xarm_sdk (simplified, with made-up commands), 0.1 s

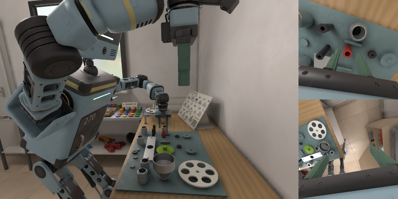R 569 -349 493, 0 0 -100, 0 -100 0, 110. L 440 329 94, 0 1 -100, 99 15 0, 42. Base. Camera 563 -689 517, -21 96 -21, 98 20 -4
right.set_servo_cartesian([569.3, -348.6, 493.2, 180.0, -0.2, 0.0])
right.set_gripper_position(850)
left.set_servo_cartesian([440.2, 328.7, 94.0, -179.9, -0.6, 98.4])
left.set_gripper_position(323)
base.move(0.0, 0.0, 0.0)

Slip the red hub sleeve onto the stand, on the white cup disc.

right.set_servo_cartesian([569.0, -348.4, 493.7, 180.0, -0.2, 0.0])
left.set_servo_cartesian([444.4, 315.2, 81.0, -180.2, -0.3, 98.6])
